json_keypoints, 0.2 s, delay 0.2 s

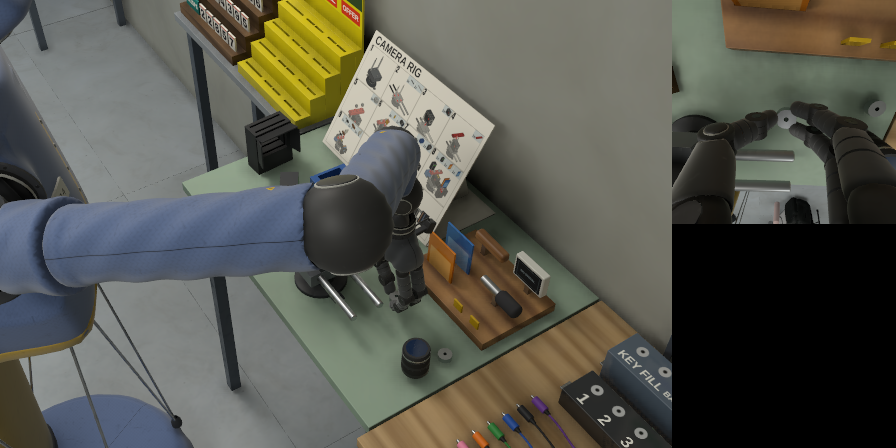R 733 -126 54, 1 0 -100, 36 -93 0, 14, tips 0 -19 176, 15 17 178, -15 18 177. Base. Camera 406 -1204 1342, 14 70 -70, 98 -20 -1
{"arm": {"points": [731.9, -126.5, 174.0, 726.4, -110.3, 54.0, 738.7, -142.5, 54.0], "thumb": [0.0, -19.3, 175.7], "index": [15.2, 17.4, 177.5], "middle": [-15.2, 17.8, 177.3]}, "base": [0.0, 0.0, 0.000]}

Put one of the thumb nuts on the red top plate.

{"arm": {"points": [715.4, -102.1, 272.5, 710.6, -94.1, 152.5, 721.6, -110.8, 152.6], "thumb": [0.0, -2.4, 168.8], "index": [15.2, 3.5, 172.5], "middle": [-15.2, 4.0, 172.4]}}
